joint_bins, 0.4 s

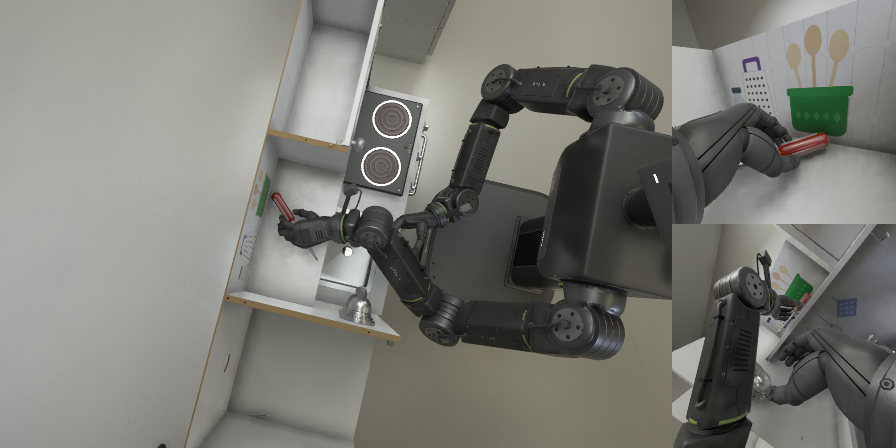R joints 28 24 -86 108 98 44 21, 379 127 152, 16 97 20, 98 -18 10, 39, tips 13 14 105, 18 65 105, 4 65 105, -11 65 102, -24 67 92. L joints 31 12 -30 104 -19 -73 82, 640 118 202, 64 -27 -72, -67 -66 -35, 19, tips 14 -22 104, 17 -53 106, 3 -55 105, -10 -48 102, -24 -50 92. Torso joints 542. Camera 516 221 1211, 2 -11 -99, -97 -23 1

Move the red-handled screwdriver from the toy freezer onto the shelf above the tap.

128 128 128 128 128 128 128 122 128 128 128 128 128 128 128 128 128 128 128 128 128 128 128 127 128 128 127 127 130 129 11 128 127 128 128 128 128 128 128 128 128 128 128 128 128 128 128
